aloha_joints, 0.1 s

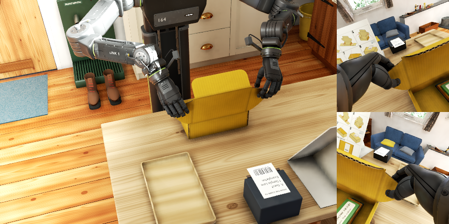R joints 80 42 -78 87 68 -54 58, 646 -135 157, 1 41 -91, 100 -4 -1, 18, tips 13 24 105, 18 55 105, 3 54 105, -11 53 103, -23 57 92. L joints 71 37 -64 85 63 -61 52, 651 121 158, 0 -41 -91, -100 -1 1, 19, tips 12 -23 104, 18 -53 105, 3 -56 105, -11 -53 102, -23 -56 92. Torso joints 672. Base. Camera 1565 -389 896, -77 17 -62, 27 96 -7
[1.247, 0.650, -1.118, 1.478, 1.096, -1.061, 0.916, 0.24, 0.012, -0.023, 0.104, 0.018, -0.053, 0.105, 0.003, -0.056, 0.105, -0.011, -0.053, 0.102, -0.023, -0.056, 0.092, 1.398, 0.735, -1.365, 1.519, 1.181, -0.941, 1.020, 0.22, 0.013, 0.024, 0.105, 0.018, 0.055, 0.105, 0.003, 0.054, 0.105, -0.011, 0.053, 0.103, -0.023, 0.057, 0.092, 0.672, 0.000, 0.000, 0.000]

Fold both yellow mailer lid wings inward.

[1.247, 0.650, -1.118, 1.478, 1.096, -1.061, 0.916, 0.15, 0.012, -0.026, 0.104, 0.018, -0.049, 0.106, 0.003, -0.050, 0.105, -0.011, -0.047, 0.102, -0.023, -0.051, 0.092, 1.398, 0.735, -1.365, 1.519, 1.181, -0.941, 1.020, 0.13, 0.013, 0.028, 0.105, 0.018, 0.051, 0.105, 0.003, 0.049, 0.105, -0.011, 0.047, 0.102, -0.023, 0.052, 0.092, 0.672, 0.000, 0.000, -0.001]
